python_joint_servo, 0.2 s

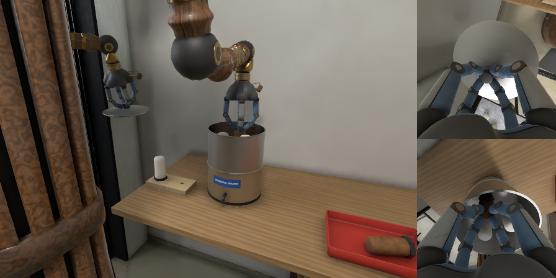R joints 2 9 -9 90 2 -99 164, 603 -185 270, 0 0 -100, -92 -40 0, 23, tips 0 -21 179, 22 0 179, 0 22 179, -21 0 178. L joints 92 50 -119 111 26 -72 102, 551 407 321, 31 11 -94, -37 -90 -23, 27, tips 0 24 176, 23 0 176, 0 -23 176, -24 0 176. Torso joints 772. Camera -272 -526 518, 83 46 -31, 49 -87 0
right.servo_j([0.031, 0.154, -0.153, 1.567, 0.026, -1.720, 2.859])
right.gripper.move(0.023)
right.move_thumb(0.000, -0.021, 0.179)
right.move_index(0.022, 0.000, 0.179)
right.move_middle(0.000, 0.022, 0.179)
right.move_ring(-0.021, 0.000, 0.178)
left.servo_j([1.611, 0.867, -2.076, 1.943, 0.459, -1.262, 1.778])
left.gripper.move(0.027)
left.move_thumb(0.000, 0.024, 0.176)
left.move_index(0.023, 0.000, 0.176)
left.move_middle(0.000, -0.023, 0.176)
left.move_ring(-0.024, 0.000, 0.176)
torso.move(0.772)

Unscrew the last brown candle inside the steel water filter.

right.servo_j([0.043, 0.150, -0.165, 1.539, 0.030, -1.677, 2.665])
right.move_middle(0.000, 0.021, 0.178)
left.servo_j([1.605, 0.866, -2.072, 1.938, 0.460, -1.264, 1.777])
left.gripper.move(0.012)
left.move_thumb(0.001, 0.002, 0.163)
left.move_index(-0.014, -0.005, 0.149)
left.move_middle(0.003, 0.013, 0.151)
left.move_ring(0.013, -0.001, 0.150)
